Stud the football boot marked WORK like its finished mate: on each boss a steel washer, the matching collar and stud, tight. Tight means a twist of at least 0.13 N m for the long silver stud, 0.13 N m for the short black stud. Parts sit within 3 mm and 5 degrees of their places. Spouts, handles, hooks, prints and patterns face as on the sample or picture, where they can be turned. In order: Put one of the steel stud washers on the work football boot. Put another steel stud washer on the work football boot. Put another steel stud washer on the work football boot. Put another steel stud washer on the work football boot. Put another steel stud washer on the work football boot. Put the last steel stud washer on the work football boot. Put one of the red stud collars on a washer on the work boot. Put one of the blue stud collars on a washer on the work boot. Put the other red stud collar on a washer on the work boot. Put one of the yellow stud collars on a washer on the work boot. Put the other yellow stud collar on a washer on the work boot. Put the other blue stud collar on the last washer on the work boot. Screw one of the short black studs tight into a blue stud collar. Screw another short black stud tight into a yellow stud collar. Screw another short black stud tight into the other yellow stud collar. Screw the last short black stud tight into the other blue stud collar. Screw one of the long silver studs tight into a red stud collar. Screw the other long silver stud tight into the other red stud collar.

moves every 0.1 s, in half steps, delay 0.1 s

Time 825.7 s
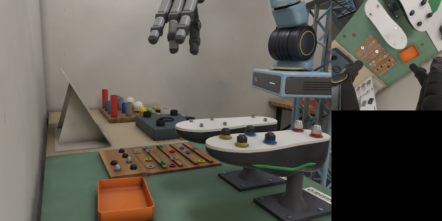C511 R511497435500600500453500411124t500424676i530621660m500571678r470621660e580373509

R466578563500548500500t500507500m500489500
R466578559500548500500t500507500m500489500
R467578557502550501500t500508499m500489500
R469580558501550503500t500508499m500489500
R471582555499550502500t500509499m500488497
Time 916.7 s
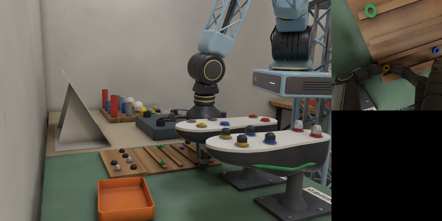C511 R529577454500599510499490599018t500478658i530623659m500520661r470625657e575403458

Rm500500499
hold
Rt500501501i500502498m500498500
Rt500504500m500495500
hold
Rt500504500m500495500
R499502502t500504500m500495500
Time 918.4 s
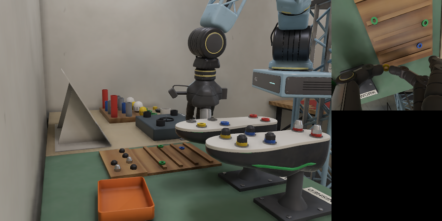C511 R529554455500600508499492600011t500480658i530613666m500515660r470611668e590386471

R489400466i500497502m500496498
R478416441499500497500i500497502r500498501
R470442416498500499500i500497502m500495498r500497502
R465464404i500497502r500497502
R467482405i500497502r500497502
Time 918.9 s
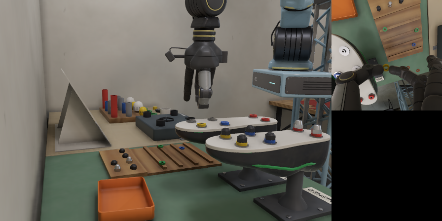C511 R524532442500600506499494600011t500480658i530609669m500515660r470608669e597382473

R470492411498500499500i500498501m500496498r500499501
R477498429496500500500t500503498
R481502445
R488504465
R491504479t500503499i500501499r500501499
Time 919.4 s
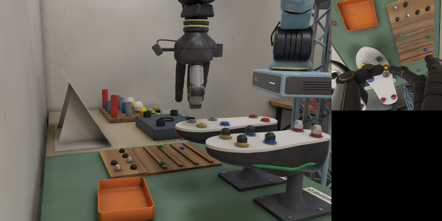C511 R518531422500600506499494600011t500480658i530606670m500515661r470607671e594389465

R496502491i500503499r500502498
Ri500503498
Rr500502498
hold
R500502500
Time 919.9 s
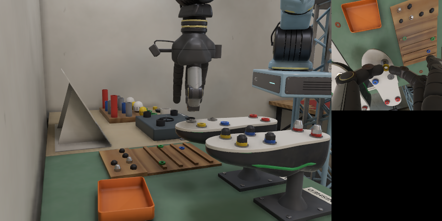C511 R517531420500600505499495600011t500480658i530609669m500515661r470609669e594389464

R499510497
R500518496
R500520496
R499516497
R500512500
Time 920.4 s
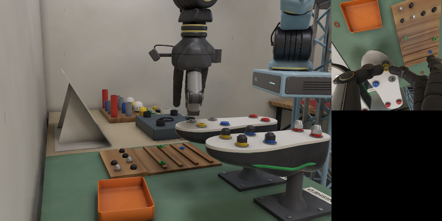C511 R517535419500600505499495600011t500480658i530609668m500515661r470609668e592391462

R500510500
R502510501
R500510500
hold
hold
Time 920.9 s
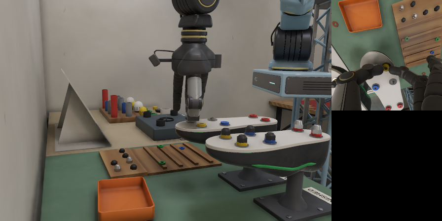C511 R517537419500600505499495600011t500480659i530609668m500515660r470609668e592392461

hold
Ri500501500m500497499r500501500
hold
hold
R501500503
R501498503
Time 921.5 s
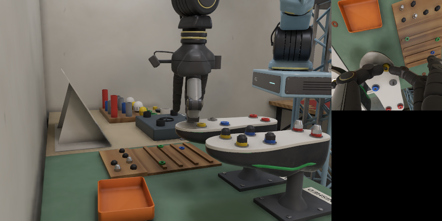C511 R517537419500600505499495600011t500480658i530610668m500515660r470610668e592392461

hold
R502500501
R502504501
R500506500
R499506502
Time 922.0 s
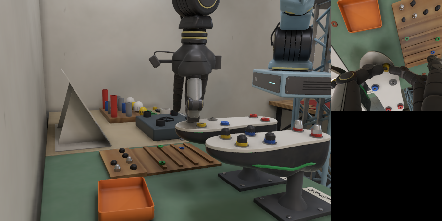C511 R517537419500600505499495600011t500480658i530610668m500515660r470610668e592392461

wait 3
Rt500503498i500499500r500499501
Ri500498501m500495499r500498501
Ri500497502r500497502
Ri500497502r500497502
Rr500497501
R500500500
hold
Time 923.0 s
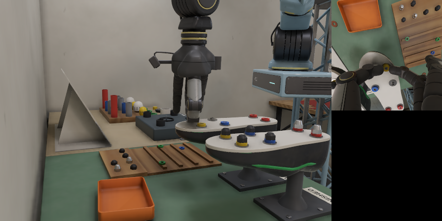C511 R517538420500600505499495600011t500480658i530606670m500515661r470606671e592393461

hold
hold
R500500500
hold
hold
hold
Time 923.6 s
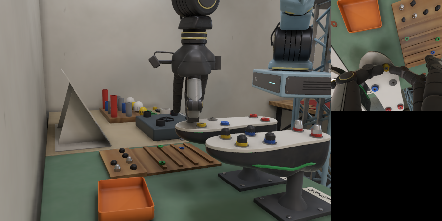C511 R517538419500600505499495600011t500480658i530606671m500515661r470605670e592393461

Rm500496498r500500501
Rt500501499m500498499
Rt500499500m500501500r500499500
Rr500499500
Rt500499500
Rt500498500m500502500
Rt500497500i500504497m500505500r500505497
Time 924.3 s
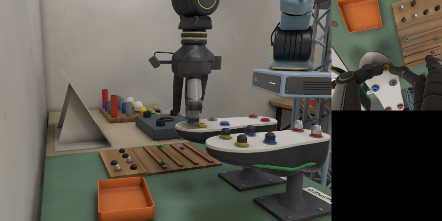C511 R517538419500600505499495600013t500479658i530606671m500516661r470605671e592393461

Rt500498500i500510493m500504500r500511493
Rt500499500i500514491r500515490
Rt500501500i500512492m500500499r500513491
R500498500500498500500i500509493r500508494
R500496500500484500500r500505496
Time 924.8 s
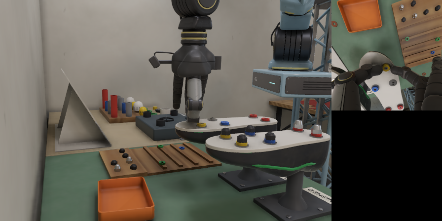C511 R517538419500600505499495600018t500478658i530622660m500519660r470621660e592393461

R501494503500466500500i500503497r500503497
R501486503500456500500
R502478501500454500500r500502499
R501472510500454500500i500504496
R500472521500452500500
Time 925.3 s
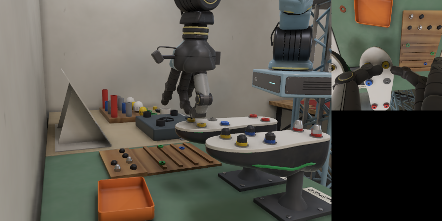C511 R517534420498600505467495594017t500479658i530622660m500519660r470625657e590390465

R501484535502452501500
R499500546502450501500
R500514553500450500500
R498518556500450500500
R500522556500450500500
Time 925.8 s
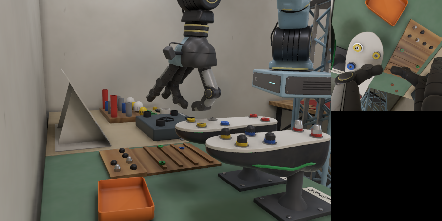C511 R516534432495600504425494566017t500479658i530622659m500519660r470625657e587383477

R501524554500448500500
R499526555502446501500
R499526555502446501500
R500526553500446500500
R500524553500446500500
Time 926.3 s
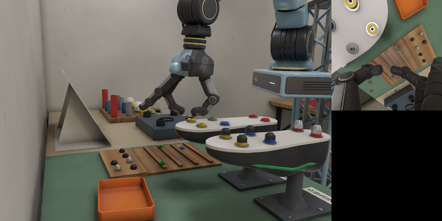C511 R517541446493600502403493523017t500479658i530622660m500519660r470625657e580381486

R499526555500444500500
R500526553500444500500
R500528553500444500500
R500528553500444500500
R498528552500446500500
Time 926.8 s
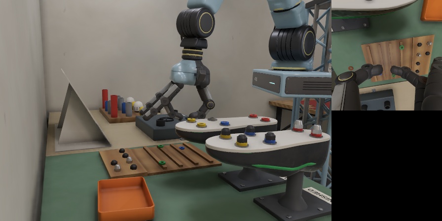C511 R516548460493600498404492472017t500479658i530622659m500519660r470625657e571381497

R498528552500446500500
R499530550497446501500
R499530550497446501500
R498530552500446500500
R499532550500446500500
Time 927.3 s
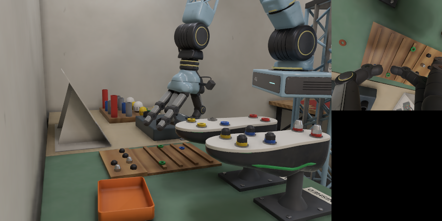C511 R516556473494600494430491429017t500479658i530622659m500519660r470625657e560383509

R499534546498448499500
R498532543498450499500
R499530538500450500500
R500528532499450502500
R499526525498452499500
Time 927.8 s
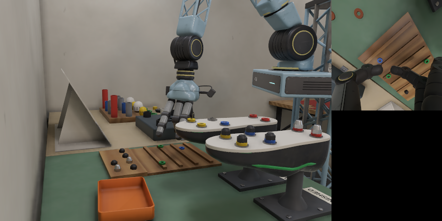C511 R516563482497600492466491406017t500479658i530622659m500519660r470625657e551387519

R498524520498452499500
R499522513500452500500
R500518507499454502500
R500512504500454500500
R498508503498456499500
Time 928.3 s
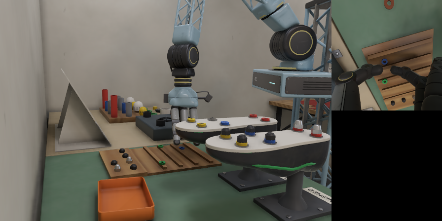C511 R516569487501600491514491401017t500479658i530622659m500519660r470625657e541394530

R497504501498470499500
hold
hold
R503514502
R505528503
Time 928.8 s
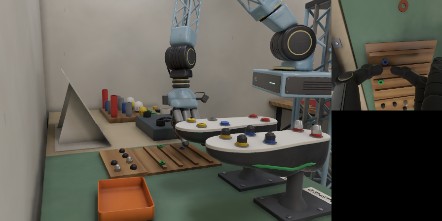C511 R515570487503599490527490404017t500479658i530622659m500519660r470625657e539396534

R505532503
R503526502
R501520503
R500514500
hold
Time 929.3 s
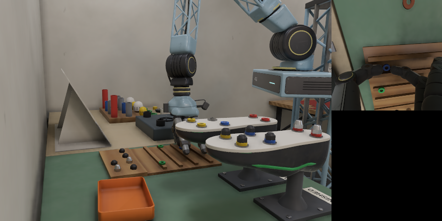C511 R516577487503599490526490404017t500479658i530622659m500519660r470625657e535400530

R500502500
hold
Rt500503500i500503497m500497500
Rt500505500m500495500
hold
Rt500504500m500495500
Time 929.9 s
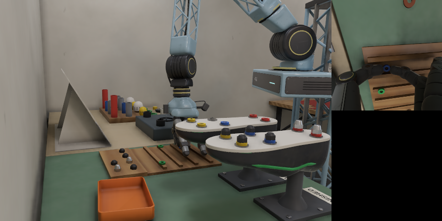C511 R516578487503599490526490404012t500481658i530621660m500516660r470625657e535400529

Rt500500499i500503497m500498499
Rt500501498i500500499m500495497r500495504
R500494500i500497502r500493506
R500480500t500503499i500497503r500493506
R501458498i500498501r500492506
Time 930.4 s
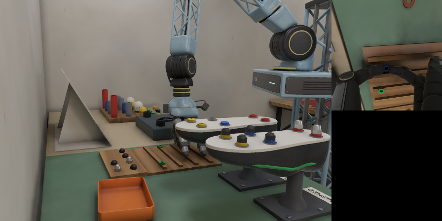C511 R516576487503599490526490404011t500481658i530615665m500516660r470619662e536399530

R503438495r500492506
R506418482i500499501r500493505
R507406467i500494504r500494504
R510402450
R513408434500504500500i500499500r500497502
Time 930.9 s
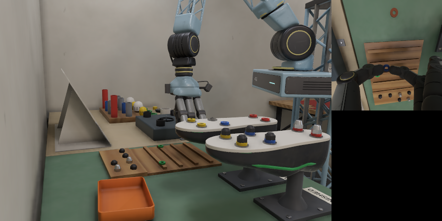C511 R518555481502600490526490404011t500481658i530608670m500516660r470609669e549387537

R515416421503508499500r500497502
R519424412503508499500
R521432408503508499500
R523440405500508500500
R522448397500508500500
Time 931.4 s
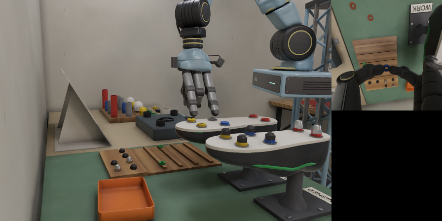C511 R523535458501600492519492402011t500481658i530607671m500516660r470606671e562379528

R523456396503508499500
R522466397503508499500
R522478406500508500500
R518494420500508500500
R515512437502508501500
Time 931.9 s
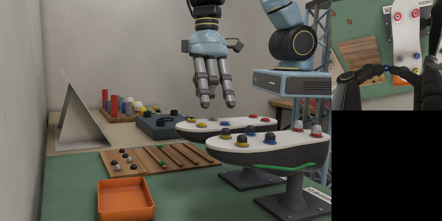C511 R528528433501600494512494401011t500481658i530607671m500516660r470606671e563380514

R510520455502508501500
R506516473500508500500
R503508488500506500500
hold
hold
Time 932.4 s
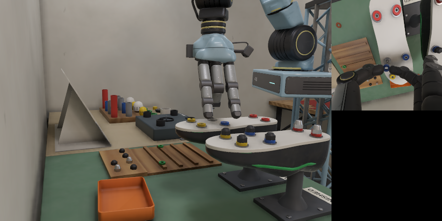C511 R530531426501600495506495400011t500481658i530607671m500516660r470606671e561383507

hold
hold
hold
R505512499
R509522496
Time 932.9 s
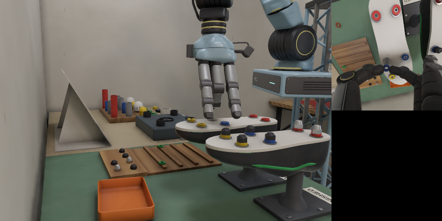C511 R530532426500600495506495400011t500481658i530607671m500516660r470606671e561383507

R507524495
R504518498
R502512501
R501510503
R499510502
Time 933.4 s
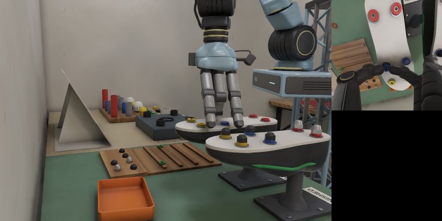C511 R531536425500600495506495400011t500481658i530607671m500516660r470606671e560385504

R500510500
hold
hold
hold
Rt500502499i500505497m500497499
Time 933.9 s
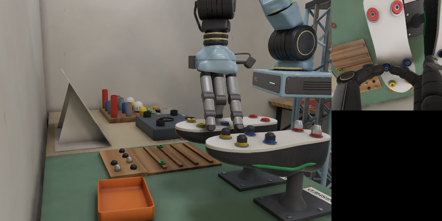C511 R531538425500600495506495400011t500481658i530607671m500516660r470606671e559385504

Rt500501500i500502499m500499500
Rt500499500i500499500m500501500
hold
Rt500498500m500502500
Rt500497500i500503498m500503500r500502499
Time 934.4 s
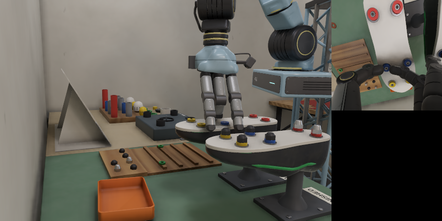C511 R531538425500600495506495400013t500481658i530607671m500517660r470606671e559385504

Ri500510493r500510493
Ri500512491r500513490
R500498500500504500500i500512491r500513490
R499484502500518500500i500509493r500509493
R495472504500534500500i500506495r500506495
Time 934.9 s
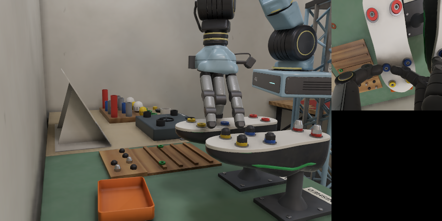C511 R531537425500600495501495400018t500478658i530622660m500519660r470621660e560385504

R474466517502544501500
R447474532503546499500
R424494544501548498500r500501499
R415516550501548498500i500502498
R412530553502550501500
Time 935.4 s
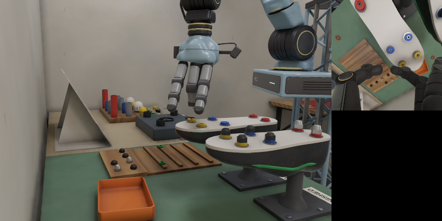C511 R517533434499600496460496408018t500478658i530623659m500519660r470624657e561383506

R412536553502550501500
R413540551502552501500
R414544552503552499500
R416548549502552501500i500503497
R417550547500552500500
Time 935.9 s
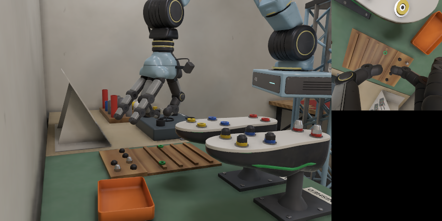C511 R494544447499600499422498437018t500478658i530623659m500519660r470624657e551391505

R420554546500552500500
R422558547502552501500
R429562542502550501500
R438562536500548500500
R452558528500548500500
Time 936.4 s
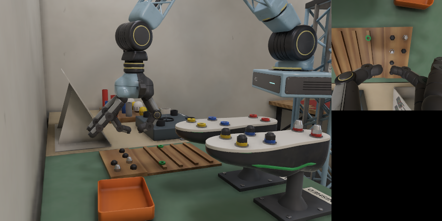C511 R476558458500600500403500475018t500478658i530622659m500519660r470624657e541401502

R468550519500546500500
R485536510502544501500
R493524505502540501500
R499510502499526502500
R502504501499510502500
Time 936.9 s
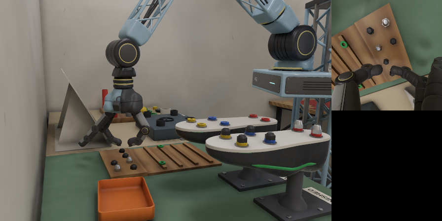C511 R470568461501600500401501516018t500478658i530622659m500519660r470624657e535410497

hold
hold
R499512497
R501526498500500500500
R501532498
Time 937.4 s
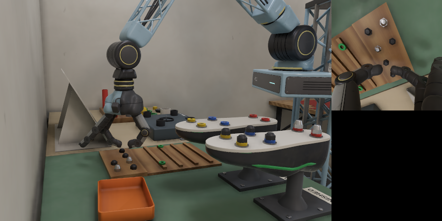C511 R470570461500600500401500516018t500478658i530622659m500519660r470624657e535410496

R501526498
R500518500
R500512500
R500506500
hold
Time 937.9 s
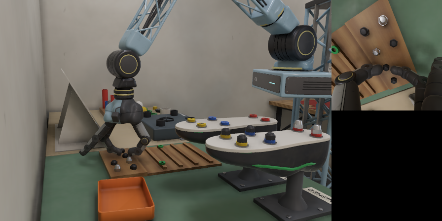C511 R470576461500600500401500516018t500478658i530622659m500519660r470624657e532415495

Rt500502500i500502498m500498500
Rt500505500m500495500
Rt500505500m500495500
Rt500505500i500503497m500495500
Rt500504500m500495500
Rt500500499m500498499
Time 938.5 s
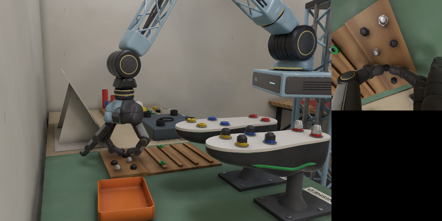C511 R470575461500600500401500516009t500482659i530621660m500515661r470624657e532415495

Rt500501498i500501499m500495497r500496504
Rt500502497i500497503r500493506
R500498500t500504498i500494504m500494497r500493506
R500486500t500504498i500494505r500492506
R503472499i500494505r500492506e509482512
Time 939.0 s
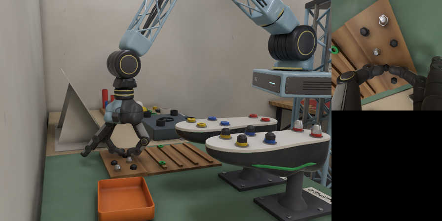C511 R470575461500600500401500516009t500482658i530616664m500514660r470618663e533414495

R512454491i500492505r500492506
R524440482i500497502r500492505
R545430466500502500500i500498501r500494504
R563430455i500496502r500496503
R572432447r500495503
